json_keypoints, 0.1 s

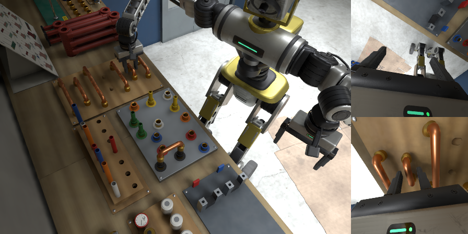R 281 -422 847, 0 0 -100, 96 -28 0, 36. L 320 310 1043, 0 0 -100, 0 -100 0, 110. Base. Camera 827 283 1682, -46 -37 -81, -66 75 4
{"right": {"points": [280.6, -422.4, 967.2, 254.0, -414.4, 847.1, 308.0, -430.3, 847.3]}, "left": {"points": [319.9, 310.0, 1163.3, 320.0, 245.0, 1043.3, 319.9, 375.0, 1043.3]}, "base": [0.0, 0.0, 0.000]}

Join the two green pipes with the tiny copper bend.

{"right": {"points": [280.8, -422.6, 967.2, 271.3, -419.6, 847.2, 290.8, -425.3, 847.2]}, "base": [-0.1, -0.1, 0.000]}
